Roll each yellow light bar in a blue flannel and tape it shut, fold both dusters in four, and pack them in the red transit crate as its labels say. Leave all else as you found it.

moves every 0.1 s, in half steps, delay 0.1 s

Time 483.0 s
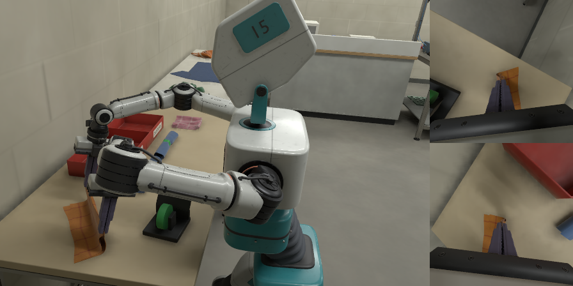C525 R397678528478597490587524543002e476604573 L426678467478597490413476457002e458590405

R523522513502500496500 L525524511502500494500
R523524511504500494500 L523524511502500496500
R523524513504500494500 L523522513502500496500
R523522513504500496500 L525522511504500494500
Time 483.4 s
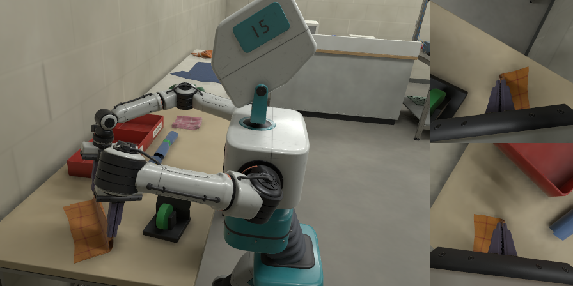C525 R402683531482598492588520543002e477605576 L432683470482598491412480457002e457592407

R523522513502500496500 L525524511504500494500
R523522511502500494500 L523524511502500494500
R523524513504500494500 L523522513502500494500
R523524513504500494500 L523522511504500494500
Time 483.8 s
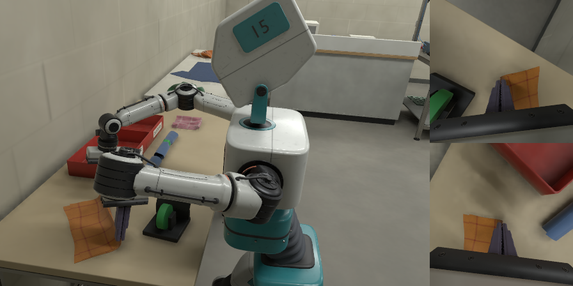C525 R407688534486599493589516543002e478607579 L437688472486599493411484457002e455595408

R523522511 L523522509
R514512507502500498500 L514514505502500498500
L506504504500500498500
R500500500
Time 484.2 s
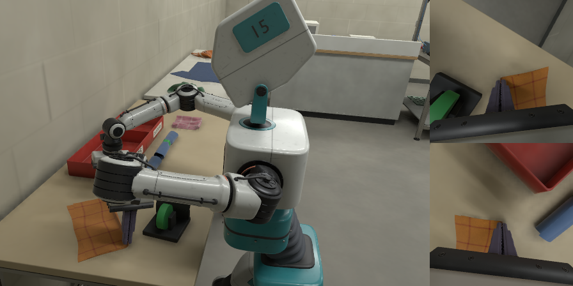C525 R411692536488599494589513543002e479608581 L441692474488599495411487456002e455597409

hold
R500500500500500498510 L500500500500500500510
R502500500500500498506 L502500500500500500506
R504502502500500500512 L504500502500500500512
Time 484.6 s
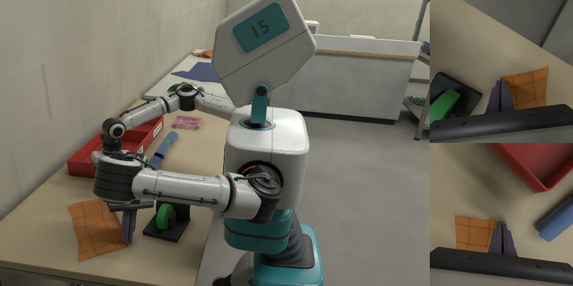C525 R411692535489599494589512543002e479608580 L441692474489599494411487456002e455597409

R504502504 L504500502
R504500502500500500519 L504500504500500500509
R504500502 L504500502
R504500502500500500507 L504500502500500500508
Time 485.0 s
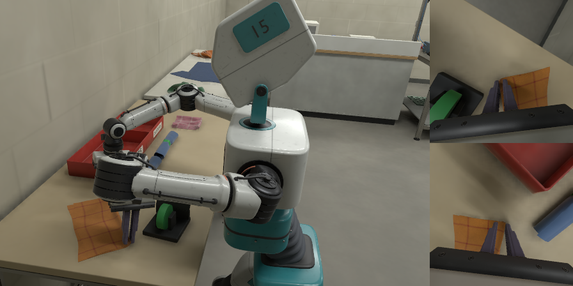C525 R412692536489599495589512543021e479608581 L442692475489599494411487456021e455597409

R504500502 L504500502
R504498502 L504498504
R504484502502500498500 L504484502502500498500
R504470502e500478496 L504470502502500496500e507480492
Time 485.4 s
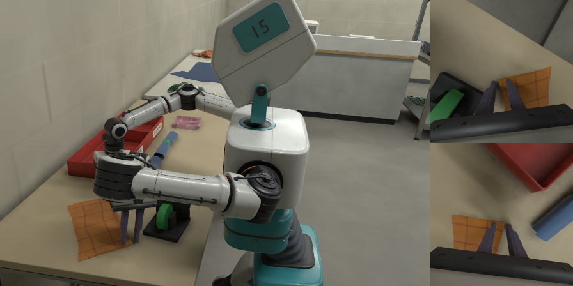C525 R413692536489599495589512543028e480607582 L443691475489599494411488457028e455596409

R504462502502500496500 L502464500502500496500
R506464502502502496500 L500464500500504496500
R508470498500508498500 L490470499500510496500
R509476491498516498503 L476476495500516498500
